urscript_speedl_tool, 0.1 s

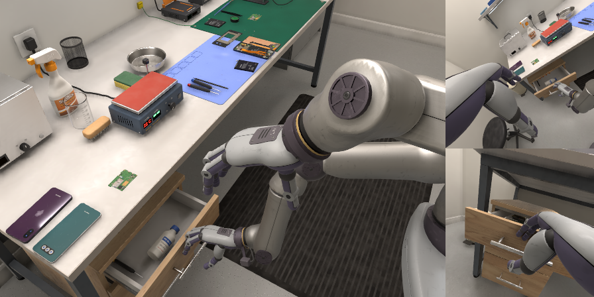R -83 995 543, -53 83 -17, -79 -41 46, 60, tips 17 13 137, 26 89 138, 5 90 138, -15 90 134. L 47 429 351, 0 100 0, 90 0 -44, 106, tips 17 12 136, 28 -115 137, 5 -116 138, -18 -116 134. Camera 1537, 0 70 72, 100 0 0

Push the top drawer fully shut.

speedl(in_tool([-0.004, 0.026, 0.010, 0.00, 0.00, 0.00]), a=5) # right
rq_move(108) # right
set_thumb([0.000, 0.000, 0.000]) # right
set_index([0.000, 0.000, 0.000]) # right
set_middle([0.000, 0.000, 0.000]) # right
set_ring([0.000, 0.000, 0.000]) # right
speedl(in_tool([0.000, 0.000, 0.000, 0.00, 0.00, 0.00]), a=5) # left
rq_move(0) # left
set_thumb([0.000, 0.000, 0.000]) # left
set_index([0.000, 0.000, 0.000]) # left
set_middle([0.000, 0.000, 0.000]) # left
set_ring([0.000, 0.000, 0.000]) # left
